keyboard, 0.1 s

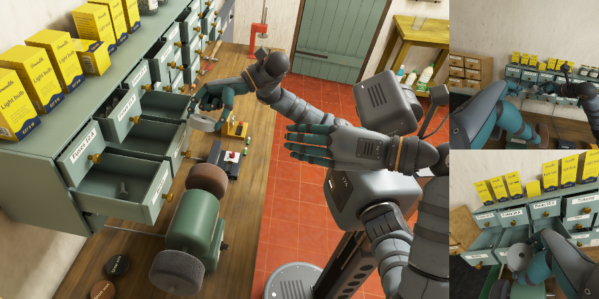R -36 463 581, -39 64 -66, -89 -7 46, 40, tips 15 11 124, 15 87 126, 7 45 62, -10 43 56, -22 41 51. L 192 389 447, -37 57 73, 92 33 21, 96, tips 15 12 123, 21 -106 124, 4 -106 125, -13 -107 122, -28 -104 102. Camera 1868, 2 70 72, 100 -3 0

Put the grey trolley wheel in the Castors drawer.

R> a19 r5 s5 i1 e3 x15 L> s1
